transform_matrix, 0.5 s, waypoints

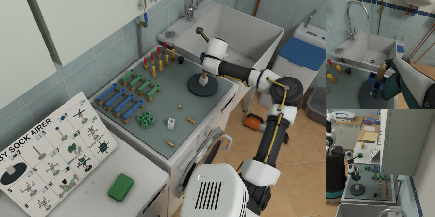R 501 -674 1057, 43 -4 -90, -10 -99 0, 62, tips 14 8 125, 24 85 126, 6 85 125, -10 43 56, -22 41 51. Base. Camera 60 206 1901, 39 -48 -79, -78 -63 0
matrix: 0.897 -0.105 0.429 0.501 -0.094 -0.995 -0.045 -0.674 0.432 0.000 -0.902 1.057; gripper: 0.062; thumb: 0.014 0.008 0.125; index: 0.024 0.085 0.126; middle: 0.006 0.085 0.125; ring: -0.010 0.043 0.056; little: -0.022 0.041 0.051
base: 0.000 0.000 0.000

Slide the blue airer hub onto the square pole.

matrix: 0.897 -0.106 0.429 0.501 -0.096 -0.994 -0.046 -0.674 0.432 0.000 -0.902 1.041; gripper: 0.048; thumb: 0.014 0.007 0.125; index: 0.024 0.084 0.126; middle: 0.006 0.084 0.125; little: -0.021 0.041 0.051
base: 0.001 0.000 -0.001
